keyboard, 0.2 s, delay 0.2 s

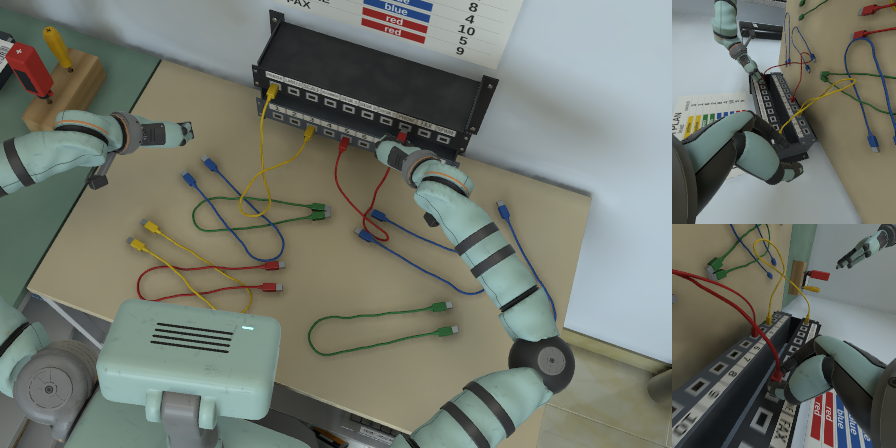R 146 1016 636, 26 59 76, -94 -1 33, 4, tips 14 27 104, 13 50 105, 5 38 53. L -243 975 627, 1 74 67, -100 0 0, 13, tips 13 -21 104, 13 -58 105, 6 -36 62. Base. Camera 1219, 3 91 42, 100 -3 0

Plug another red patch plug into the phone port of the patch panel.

R> d1 w3 x4 L> x1
